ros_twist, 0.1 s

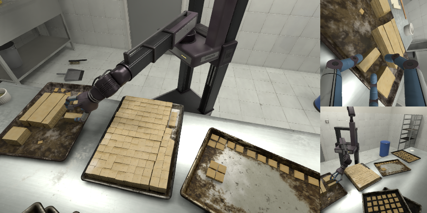R 858 237 69, 56 -47 -68, -30 -88 37, 60, tips 0 -38 147, 33 19 147, -33 19 147. Camera 834 872 647, -39 -57 -72, -84 55 2

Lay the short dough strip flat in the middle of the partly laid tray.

twist: {linear: {x: 0.054, y: -0.043, z: -0.055}, angular: {x: 0.24, y: 0.30, z: 0.01}}
gripper: {position: 0.053}
thumb: {thumb_x: 0.000, thumb_y: 0.040, thumb_z: 0.000}
index: {index_x: -0.036, index_y: -0.020, index_z: 0.000}
middle: {middle_x: 0.036, middle_y: -0.020, middle_z: 0.000}
